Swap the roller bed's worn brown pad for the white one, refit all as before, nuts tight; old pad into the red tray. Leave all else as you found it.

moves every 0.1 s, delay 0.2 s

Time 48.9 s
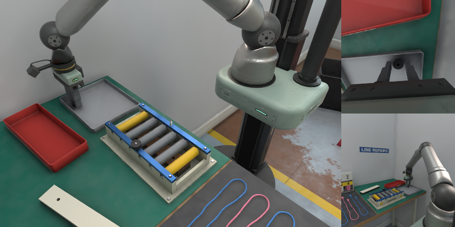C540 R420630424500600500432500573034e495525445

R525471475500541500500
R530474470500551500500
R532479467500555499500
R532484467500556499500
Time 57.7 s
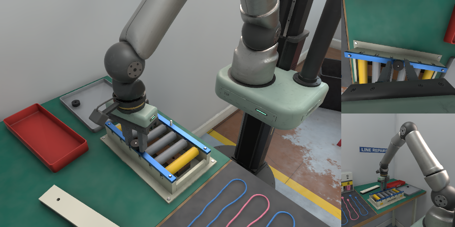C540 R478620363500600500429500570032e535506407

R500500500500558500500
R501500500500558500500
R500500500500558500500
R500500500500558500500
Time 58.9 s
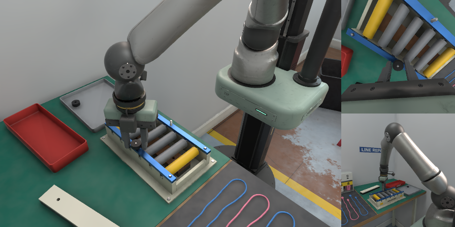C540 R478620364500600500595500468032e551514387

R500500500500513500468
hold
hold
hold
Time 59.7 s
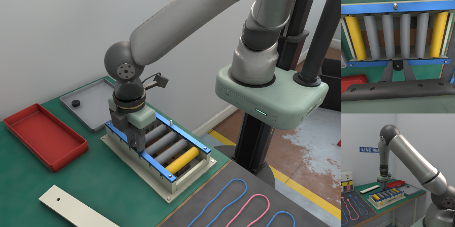C540 R478620364500600500572500431024e553516385

R500500500500454500500
R500500500500444500500
R500500500500442500500
R500500500500442500500
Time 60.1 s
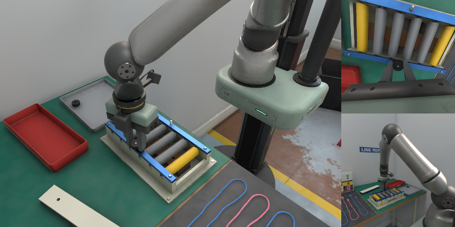C540 R478620364500600500596500471024e549513390

R501500500500442500500
R501500500500442500500
R501500500500442500500e490495512
R501500500500442500500
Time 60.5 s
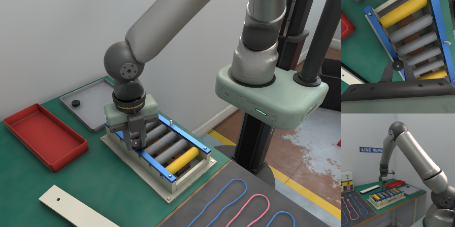C540 R477620364500600500582500557024e543509397

R501500500500442500500
R501500500500442500500
R501500500500442500500
R501500500500442500500
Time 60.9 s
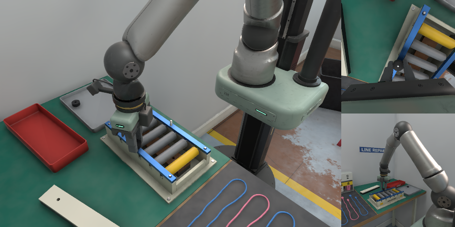C540 R477620364500600500507500600024e538507403

R501500500500442500500
R501500501500442500500
R501500501500441500500
R501500501500442500500
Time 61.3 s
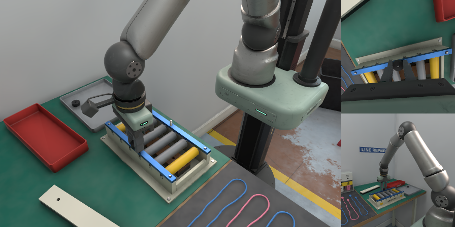C540 R477620363500600500427500568024e533506408

R501500501500442500500
R501500501500442500500
R501500501500442500500
R500500501501442500500e491501509
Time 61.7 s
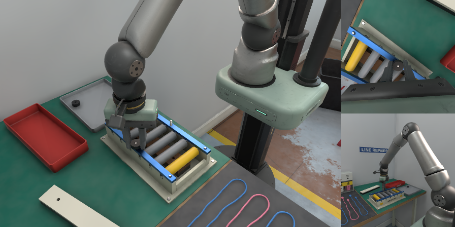C540 R478620363500600500401500485024e528506414

R500500501501442500500
R500500501500442500500
R500500501500442500500
R500500500500442500500
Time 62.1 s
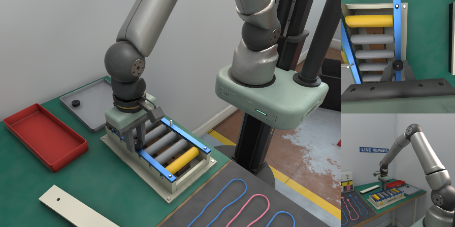C540 R478620363500600500451500413024e524506419

R500500500500442500500
R500500500500442500500
R500500500500445500500
R500500500500464500500
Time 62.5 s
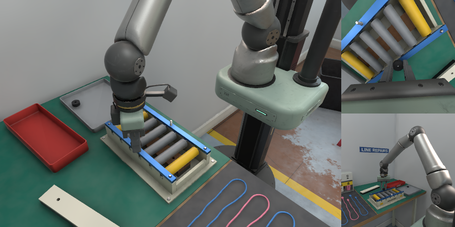C540 R478620364500600500547500412024e518508425

R500500500500487500500
hold
hold
R500500500500500500510
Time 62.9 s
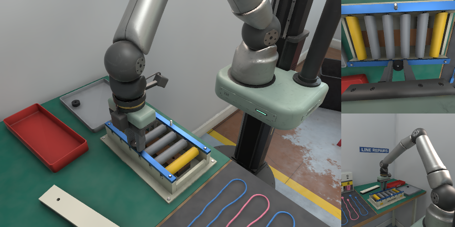C540 R478620364500600500573500431024e516509427

R500500500500500500508
hold
hold
R500500500500512500500
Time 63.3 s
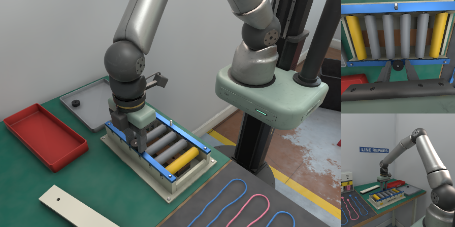C540 R478620364500600500573500432032e516509427

R500500500500535500500
R500500500500552500500
R500500500500558500500
R500500500500558500500e515496485
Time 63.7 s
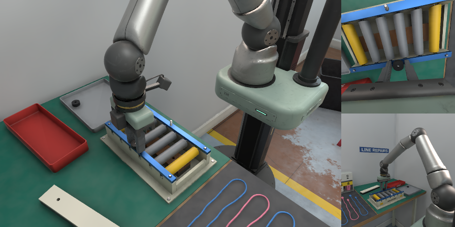C540 R478620364500600500544500410032e519508424

R500500500500558500500
R500500500501558500500
R500500500501558500500
R501500499500558500500
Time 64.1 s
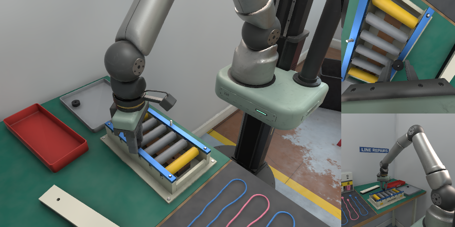C540 R478620364500600500457500410032e524506418

R500500500500558500500
R500500500500558500500
R500500500500558500500
R500500500500557500500
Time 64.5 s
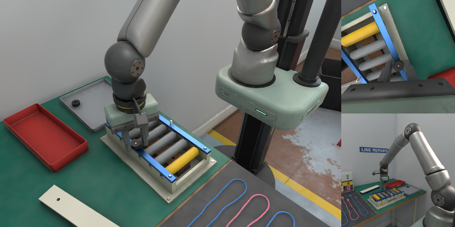C540 R478620364500600500403500477032e529506413

R500500500500558500500
R500500500500558500500
R500500500500558500500
R500500500500558500500
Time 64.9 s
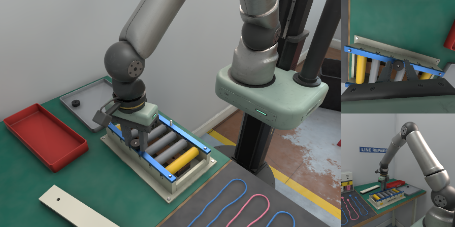C540 R478620363500600500421500562032e534506408

R500500500500558500500e514503485
R500500500500558500500
R500500500500558500500
R500500501500558500500
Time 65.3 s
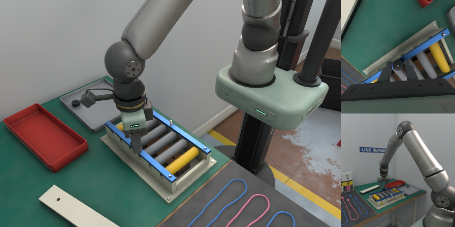C540 R478620364500600500499500600032e540507401

R500501500500558500500
R500501500500558500500
R500500500500558500500
R500500500500558500500
